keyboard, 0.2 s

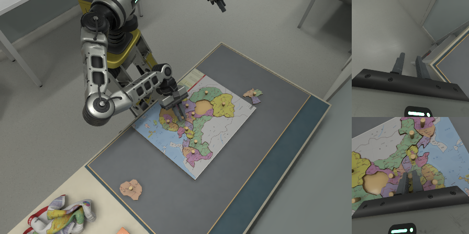R 19 875 508, 37 80 -47, -78 -1 -62, 12. L 235 793 1107, 57 82 -3, -6 0 -100, 30. Base. Camera 917, -1 86 50, 100 1 0

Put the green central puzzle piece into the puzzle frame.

R> f1 x12
